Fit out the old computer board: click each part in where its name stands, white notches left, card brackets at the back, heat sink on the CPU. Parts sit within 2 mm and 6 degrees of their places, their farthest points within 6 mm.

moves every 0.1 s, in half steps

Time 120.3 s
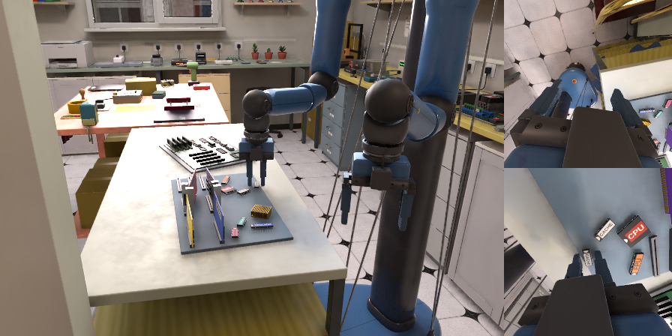C521 R505612510500600501400500502026e559551569 L559590414499600498402500522094e607551476

hold
R500500500497500501474
hold
R502500501500500500500
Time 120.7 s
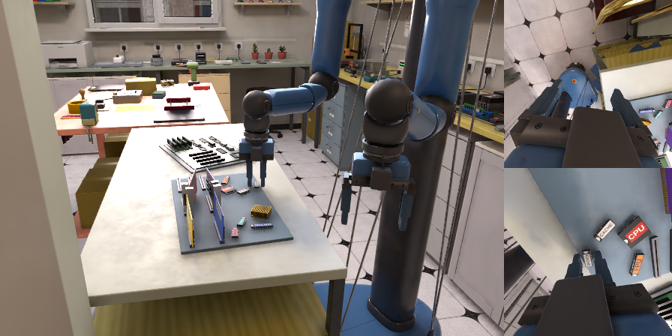C521 R505612510500600499400500501026e559551569 L559590414499600498402500522094e607551476

hold
hold
hold
hold
hold
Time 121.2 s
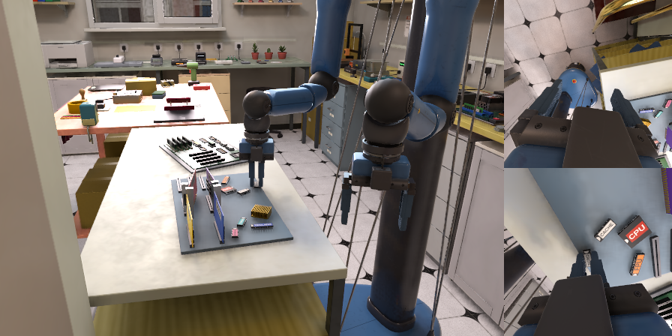C521 R505612510500600500400500501014e559551569 L559590414499600498402500522094e607551476

R500486500499500502500
R497472505498500503500
R492466521
R485468543
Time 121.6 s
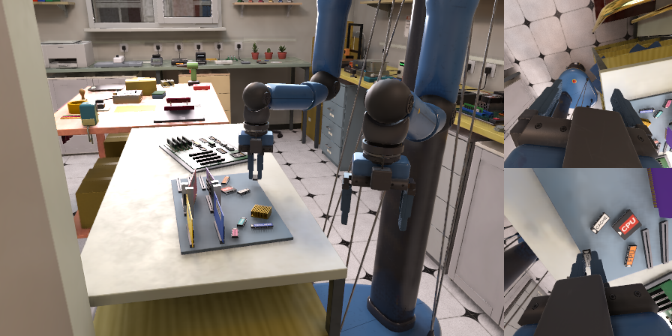C521 R504606514498600499400498501014e561551571 L559590414499600498402500522094e607551476

R475478567
R467488588
R463492597502496501500
R463492602502490501500
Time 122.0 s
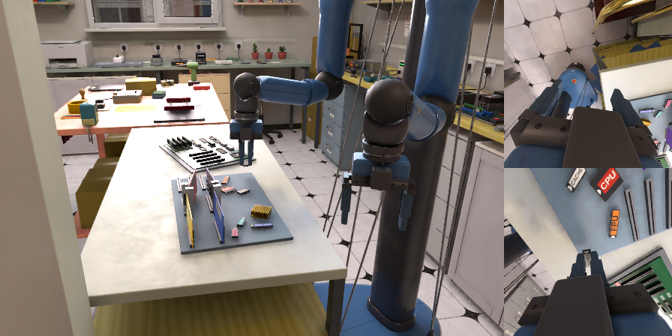C521 R497603533499600498400499499014e565551575 L559590414499600498402500522094e607551476

R465492601503482499500
R465494601504478498500
R464494600504478498500
R461492601503478499500
